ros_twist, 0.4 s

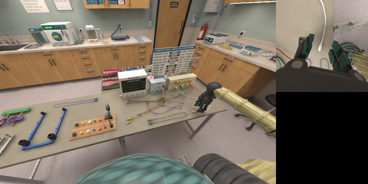R 474 -690 864, 1 1 -100, -91 43 0, 58. Base. Head -16 42. Camera 131 -30 1516, 72 -20 -67, -28 -96 0

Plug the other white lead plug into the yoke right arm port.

twist: {linear: {x: 0.011, y: 0.022, z: -0.066}, angular: {x: 0.02, y: 0.00, z: 0.06}}
gripper: {position: 0.020}
cmd_vel: {linear: {x: 0.000, y: 0.000}, angular: {z: 0.000}}
head: {pan: 0.00, tilt: 0.00}
